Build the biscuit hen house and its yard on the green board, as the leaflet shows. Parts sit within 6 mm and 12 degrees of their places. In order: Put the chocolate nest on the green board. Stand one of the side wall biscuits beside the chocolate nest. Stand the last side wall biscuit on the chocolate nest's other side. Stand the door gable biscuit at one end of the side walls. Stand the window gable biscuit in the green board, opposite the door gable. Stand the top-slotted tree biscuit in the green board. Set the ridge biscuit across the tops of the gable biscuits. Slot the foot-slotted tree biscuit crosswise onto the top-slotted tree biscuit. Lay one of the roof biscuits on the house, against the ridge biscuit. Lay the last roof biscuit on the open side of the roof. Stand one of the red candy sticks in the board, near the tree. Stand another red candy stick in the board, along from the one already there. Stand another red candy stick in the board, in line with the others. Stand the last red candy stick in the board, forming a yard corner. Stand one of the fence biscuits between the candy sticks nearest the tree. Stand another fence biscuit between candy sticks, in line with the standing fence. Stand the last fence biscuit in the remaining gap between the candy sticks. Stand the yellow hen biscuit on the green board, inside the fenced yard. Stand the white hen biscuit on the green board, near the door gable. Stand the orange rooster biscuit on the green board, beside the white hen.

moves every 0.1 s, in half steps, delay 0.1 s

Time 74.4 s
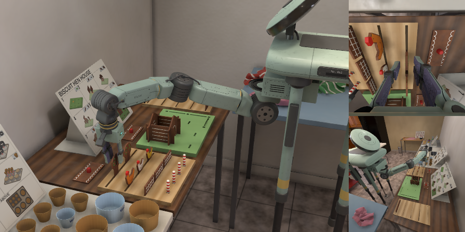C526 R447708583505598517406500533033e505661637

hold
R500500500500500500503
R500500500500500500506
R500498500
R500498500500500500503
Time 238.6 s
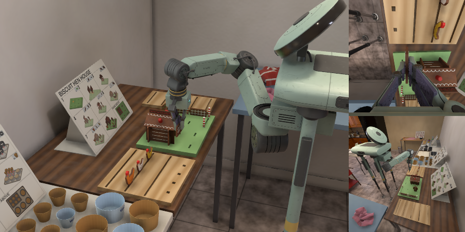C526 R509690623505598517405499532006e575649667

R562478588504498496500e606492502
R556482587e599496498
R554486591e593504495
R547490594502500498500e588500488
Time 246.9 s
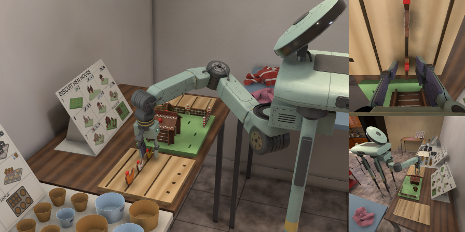C526 R476720612506598517406500533038e543657659

hold
hold
hold
hold
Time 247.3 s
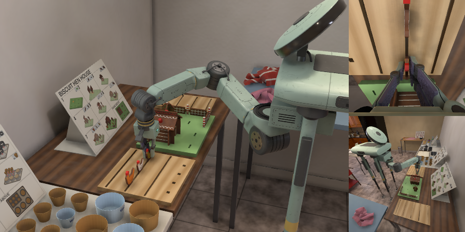C526 R476720612506598517406500533006e543657659

hold
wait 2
R500480500
R502454500
R509428507
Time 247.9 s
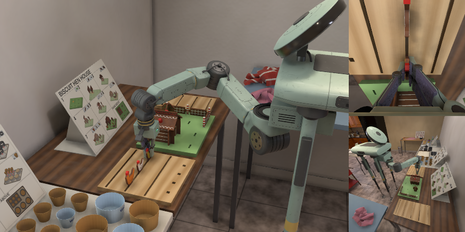C526 R476717612506598517406500533006e543654658

R520414514
R537414527
R556424541
R572444553500500498500
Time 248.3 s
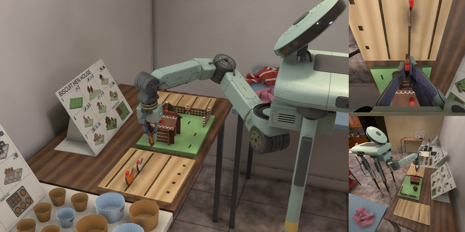C526 R481701615505599516406499533006e550649659

R580462560
R579476566
R578482572500498498500
R573486581
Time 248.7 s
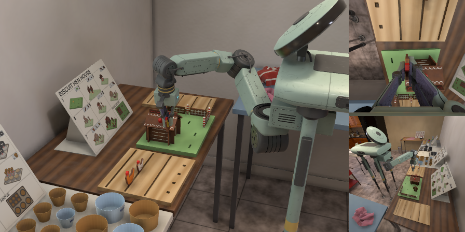C526 R499691629505598517405499533006e575648666

R564490586
R554498591
R547502600500498498500e583502498
R534506603e569496492
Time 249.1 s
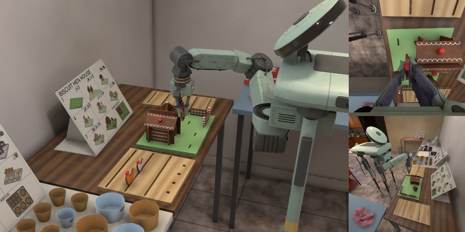C526 R512690648505599516405500531006e594652668

R524508604e546512499
R516518607500500498500
R508524604e520510500
R503540595502498500500e517500496
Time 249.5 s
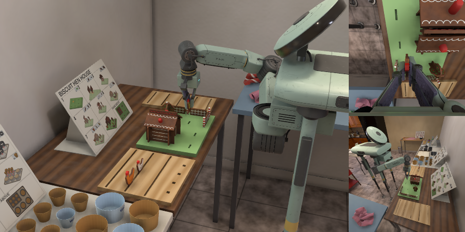C526 R517692670506599515405501531006e601655668

R502556587502498500500e512514503
R502576569
R499586544
R500576520
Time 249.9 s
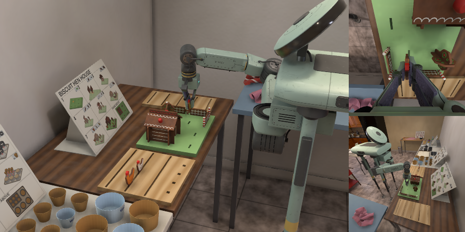C526 R518705687506599515405501530006e603661670

R499556506
R498530500
hold
hold
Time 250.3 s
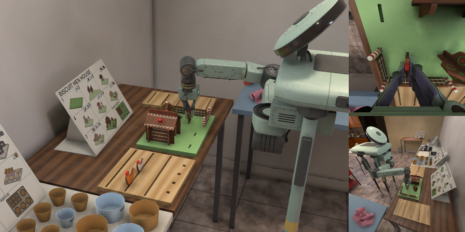C526 R518715689506599516405501530006e604664671

R500500500
R500502500
R498504500500498502500
R496504500502498502500
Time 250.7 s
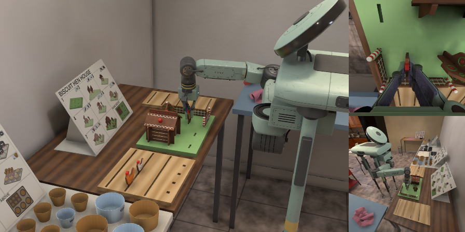C526 R518716689505599516404500529006e604664671

R498504500
R500504500
R500506500
R500508500
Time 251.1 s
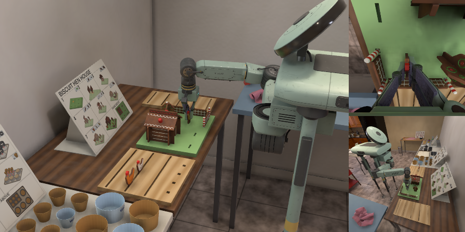C526 R518717689505598517404500529006e604665671

R500512500
R500512500
R500510500
R500506500
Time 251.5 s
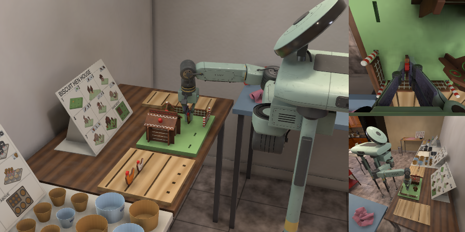C526 R518719689505598517404500529006e604666671

hold
R500502500
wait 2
R500502500500498500504
hold
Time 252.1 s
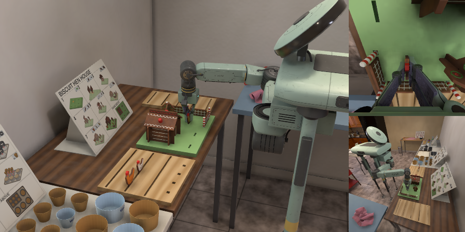C526 R518719689505598517404500529006e604666671

hold
hold
hold
hold
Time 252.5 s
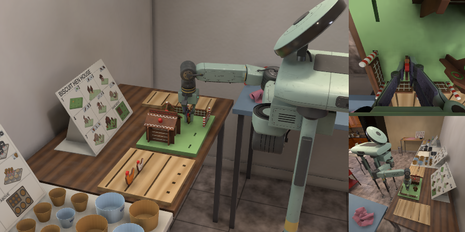C526 R518720689505598517404500528010e605666671

R500474500500500500503
R500448500500500500506
R500422500
R498406496500500500505
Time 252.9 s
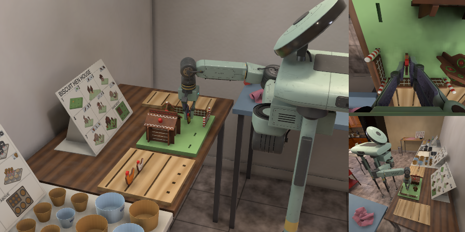C526 R518714689505598517404500528014e604664671

R490398481
R482408464500500500503
R471424442500502498500
R463446423500502498523e452474494
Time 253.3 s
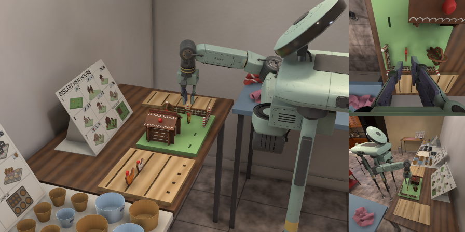C526 R515691683504598517404499528022e599651667

R454468410e446486500
R453484406498502500500
R453492404
R453498404
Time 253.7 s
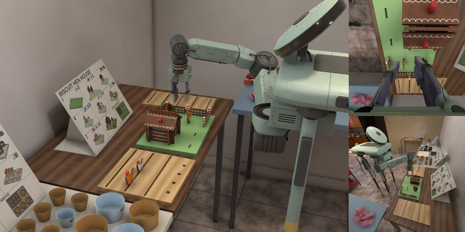C526 R505685664505598517405500530045e587647666

R453502406500502500500
R453506404
R453508404
R453512404
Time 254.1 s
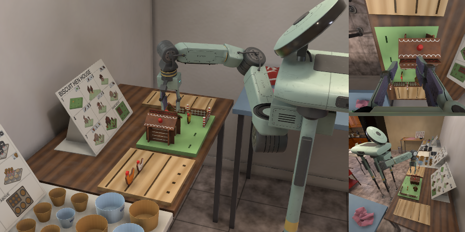C526 R495685643506598517405500531045e572643663

R453514404498502502500e422502481
R453516404e414516482
R453520404e412512474
R453522406500502500500e420500464
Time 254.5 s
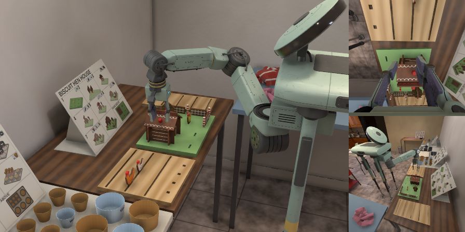C526 R484689622506598517405500532045e554644658

R455524406
R455528404
R458536412
R459544419498502502500
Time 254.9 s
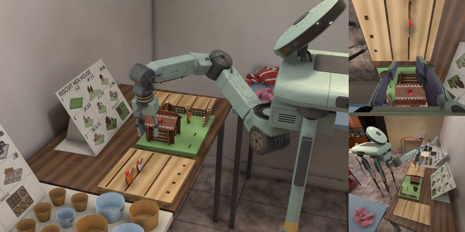C526 R474694601506598517405500533045e537644648

R470548444
R484548468
R495530489
R498512498
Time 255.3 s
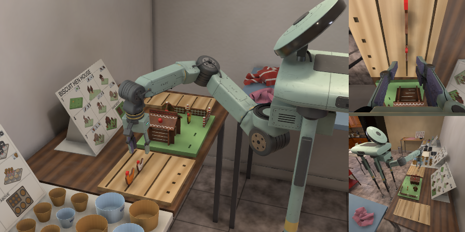C526 R469704590506598517406501533045e529647644

hold
hold
R500522502
R502546500
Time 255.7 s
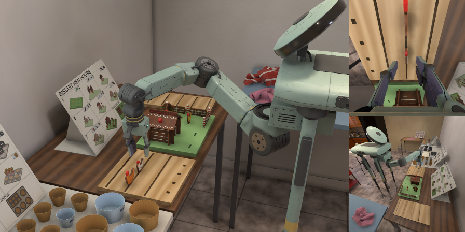C526 R469705590506599516406500533045e529648644

R502556500
R500554500
R500544500
R500532500
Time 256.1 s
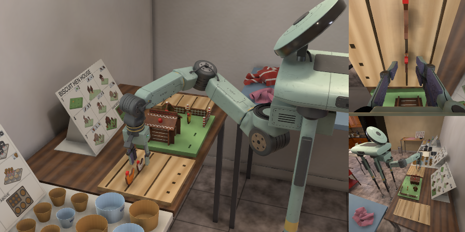C526 R469716590506598516406500533045e528652645

R500516500
hold
hold
R500500500500500500463
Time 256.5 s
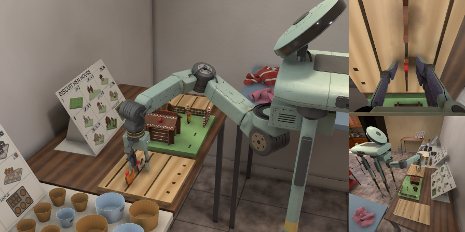C526 R469720590506598516406500533045e527654646

hold
hold
hold
hold
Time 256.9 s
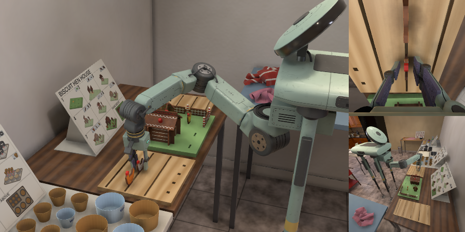C526 R469720590506598516406500533028e527654646

hold
hold
hold
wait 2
R500478500
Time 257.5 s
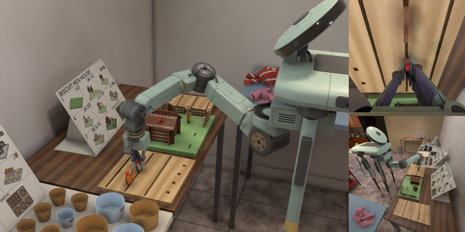C526 R469720590506598516406500533006e527654646

R504454504
R520434516
R540430533e543482527
R564450552e558506551
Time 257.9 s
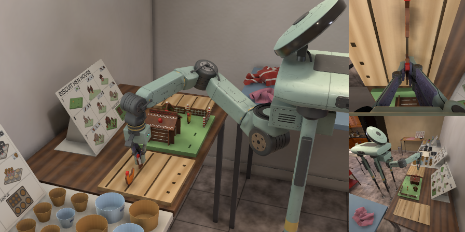C526 R472709593506599516406500533006e533649649

R579478566500498500500e577514563
R584494574
R582500576
R579504580500498498500
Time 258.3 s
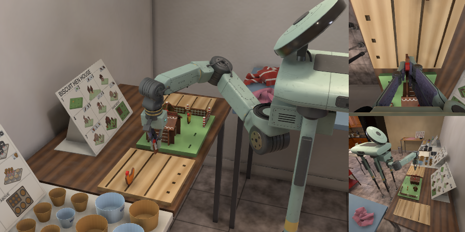C526 R488704607504599516405499532006e552652662

R577506584e612504539
R570504587
R564504588
R561504594500498498500
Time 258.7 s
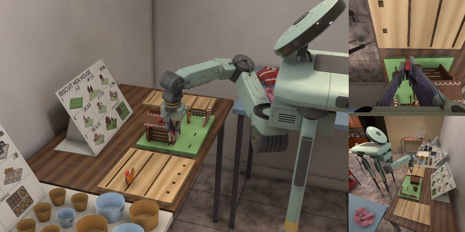C526 R504705625504599516405499531006e577655669

R559504598e605524512
R555504599e602514502
R551506599e600496490
R543518594502498500500e588492484
